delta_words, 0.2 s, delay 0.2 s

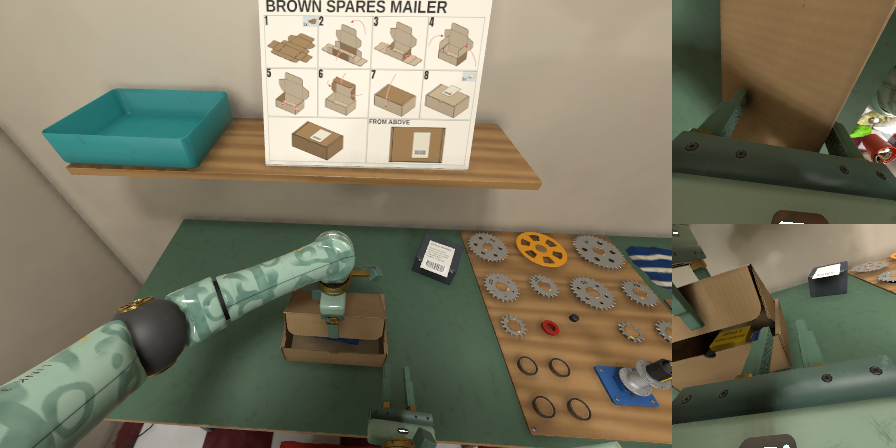R 124 627 189, 10 10 99, 99 4 -10, 30. L -2 606 309, 2 100 -3, -7 -3 -100, 88. Base. Head -6 45. Camera 736, 0 71 70, 100 0 0

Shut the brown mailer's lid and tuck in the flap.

R right 2 up 1 near 1 tipaway 0 L left 1 down 19 near 9 tipaway 8 tipright 1 open 3 B500500500
